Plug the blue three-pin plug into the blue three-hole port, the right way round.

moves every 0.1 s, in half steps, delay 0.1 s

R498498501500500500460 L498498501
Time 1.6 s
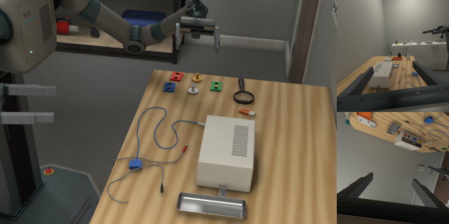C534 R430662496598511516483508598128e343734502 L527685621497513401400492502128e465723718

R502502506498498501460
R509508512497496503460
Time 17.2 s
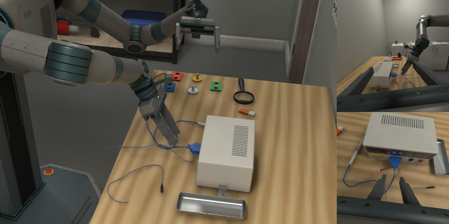C534 R506736557548587489477500403044e440634499 L527685621497513401400492502128e465723718

R365520538504520509500
R363522539504520509500
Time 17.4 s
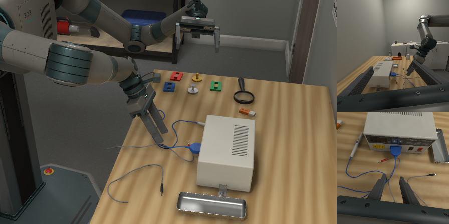C534 R495737560545589488472501404044e440635499 L527685621497513401400492502128e465723718

R363522539502520510500e522532524
R364522541502520510500e528532528
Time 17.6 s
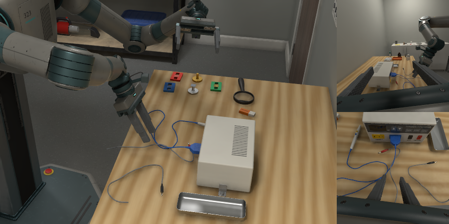C534 R484739563542590486467501406044e441637500 L527685621497513401400492502128e465723718

R365520540502520510500e530540536
R369520539504520509500e529548538
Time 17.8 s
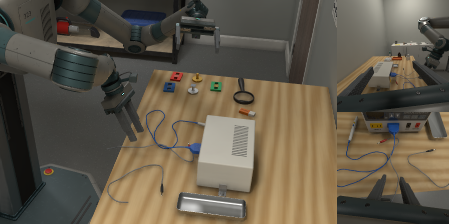C534 R471741567538591484460501408044e444641503 L527685621497513401400492502128e465723718

R387518534503518507500e529546538 L497498499
R411514525502514506500
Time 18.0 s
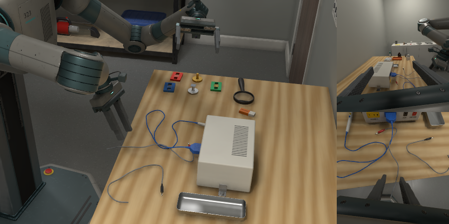C534 R463742570536592483456501410044e445643504 L527685621497513401400492502128e465723718

R442508516
R467504508
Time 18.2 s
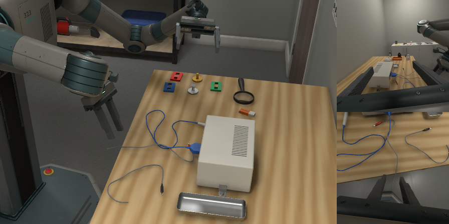C534 R457743572534592482453500412044e448646508 L527685621497513401400492502128e465723718

hold
hold
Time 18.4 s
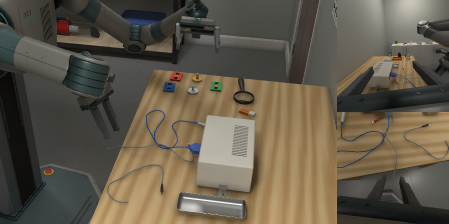C534 R454744573533592482452500412044e448648509 L527685621497513401400492502128e465723718

hold
R497510499500500500482
R497524499
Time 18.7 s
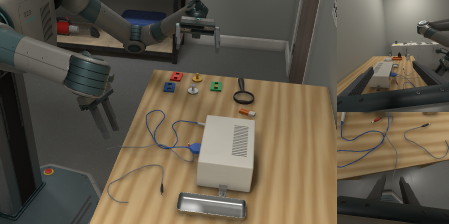C534 R454744573533593482452500412044e449649509 L527685621497513401400492502128e465723718

R497544497
R499558496501500502500
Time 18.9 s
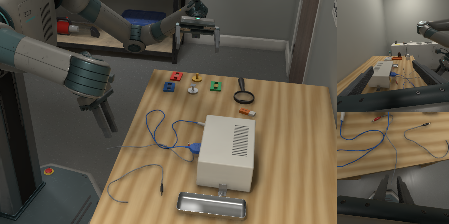C534 R454745573533593482452500412026e449650509 L527685621497513401400492502128e465723718

R499568496
R499570496
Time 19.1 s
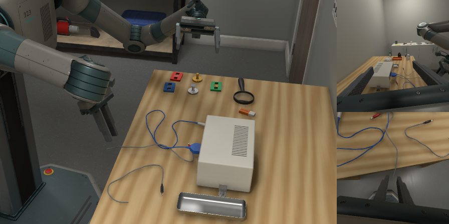C534 R454750573533593482452500412026e449653509 L527685621497513401400492502128e465723718

R499562498
R497548499
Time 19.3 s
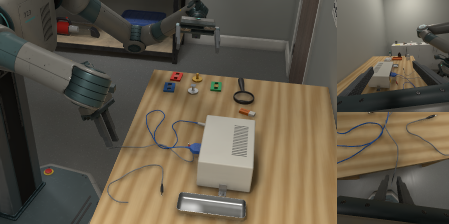C534 R454755572532593482452500412026e448658509 L527685621497513401400492502128e465723718

R497530499
hold
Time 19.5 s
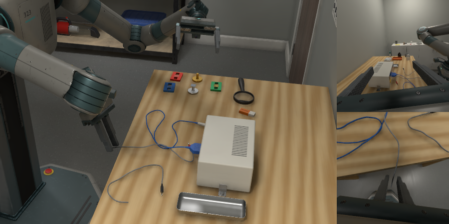C534 R454760572532593482452500412026e448662509 L527685621497513401400492502128e465723718

hold
R497500499500500500474
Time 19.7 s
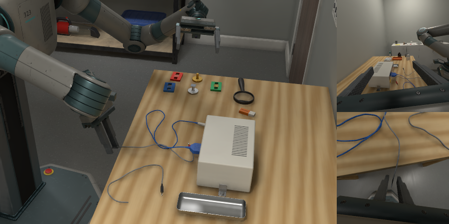C534 R454762572532593482452500412026e448663509 L527685621497513401400492502128e465723718

hold
hold
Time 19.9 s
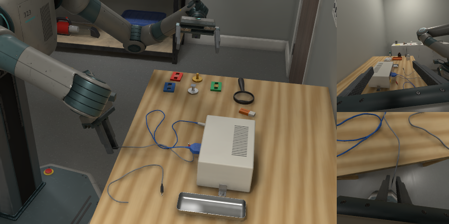C534 R454762572532593482452500412005e448664509 L527685621497513401400492502128e465723718

hold
R498498501
R493500503
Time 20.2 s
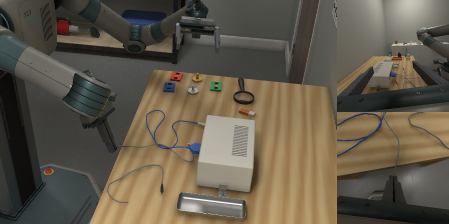C534 R454762572532593482452500412002e448664509 L527685621497513401400492502128e465723718

R488504507
R481510511
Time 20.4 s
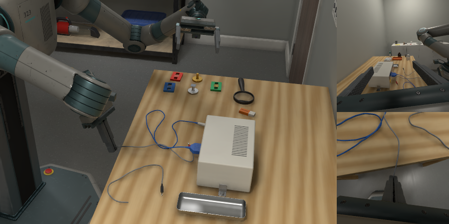C534 R454762572532593482452500412002e448664510 L527685621497513401400492502128e465723718

R476514515
R472516517e510524520
